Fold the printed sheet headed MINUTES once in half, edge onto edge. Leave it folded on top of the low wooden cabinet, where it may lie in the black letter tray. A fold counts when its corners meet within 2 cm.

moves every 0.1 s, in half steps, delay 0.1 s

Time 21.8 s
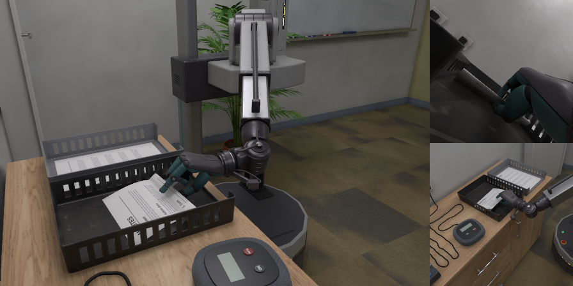C522 R473601428428564472440423477013t515525622i516571623m507534579r492530572l483531563e526581475

R506494502t500493500m500501503r500501503l500501506
R508494502501500498500t500497500m499501503r500501502
R519494505501500496500t500499500
R530494511504500493500m500501503
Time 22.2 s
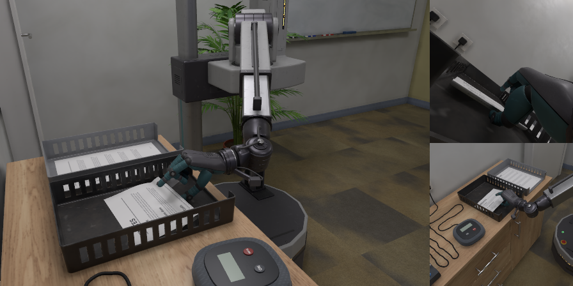C522 R475599428429565472440424477029t515514622i515581623m506535585r491531578l482532570e527579475

R531484517506500485500
R521474522508500477500
R495464524511500474500
R469462522513500470500
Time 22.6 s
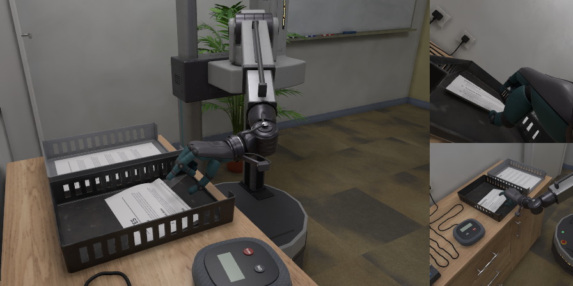C522 R480596433438574476431433473029t515514622i515581623m507536587r491532578l482532570e530571479

R441468525511500474500
R426482527508500479500
R422500528507502483500
R431516524506502487500
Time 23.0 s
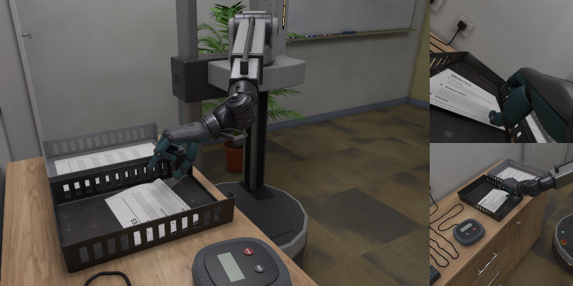C522 R467591438452586482420449469029t515514622i515581623m507536587r491532578l482532570e518557483

R456534515502500492500
R482546505
R498546501
R500536500
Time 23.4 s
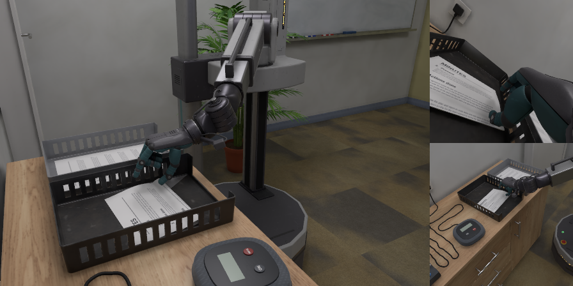C522 R459599441456588483417453468029t515514622i515581623m507536587r491532578l482532570e508560486

R501522498
hold
hold
R501502498t500497501
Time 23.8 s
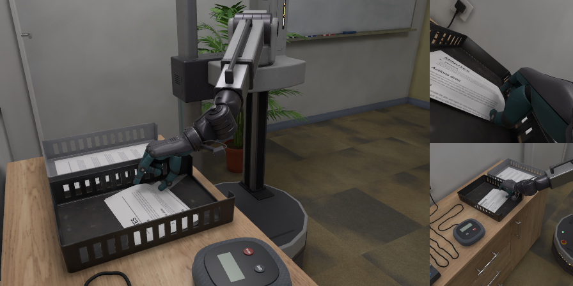C522 R459602441456588483417453468027t515516621i515581623m507536587r491532578l482532570e508564486

hold
R502494499t500496501
R504478499
R512458501
R527442506t500500499
R545436509
